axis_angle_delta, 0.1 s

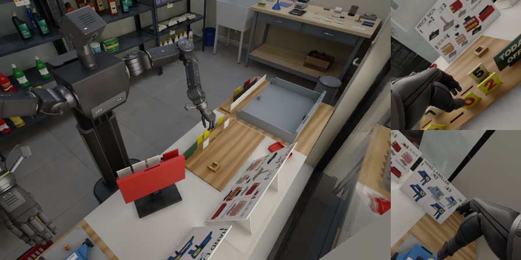R 550 -461 403, 0 0 -100, 100 0 0, 81, tips 13 -10 103, 18 89 104, 3 90 105, -11 90 102, -24 88 86. L 491 318 98, 0 0 -100, -100 0 0, 15, tips 13 -26 105, 20 -53 106, 5 -53 105, -9 -34 55, -18 -33 50. Base. Camera 970 -412 937, -43 56 -70, 78 62 2

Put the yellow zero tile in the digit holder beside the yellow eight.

right position: 0.0 0.0 0.0
left position: 0.1 0.0 -2.2; rotation: 0.01 0.06 -1.00 1.0; gripper: 1.6; thumb: 0.0 0.1 0.0; index: 0.0 -0.1 0.0; middle: 0.0 -0.1 0.0; ring: 0.0 0.0 0.0; little: 0.0 0.0 0.0
